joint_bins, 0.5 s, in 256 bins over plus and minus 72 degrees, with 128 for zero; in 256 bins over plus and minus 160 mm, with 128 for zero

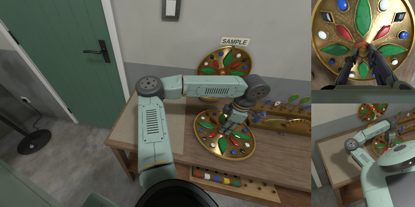R joints -38 96 84 109 82 94 16, 672 -143 817, 0 0 -100, -100 -3 0, 27. Torso joints 574. Base. Camera 231 33 1307, 65 29 -70, 41 -91 0

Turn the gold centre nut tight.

129 123 125 128 132 133 233 31 129 128 128 128
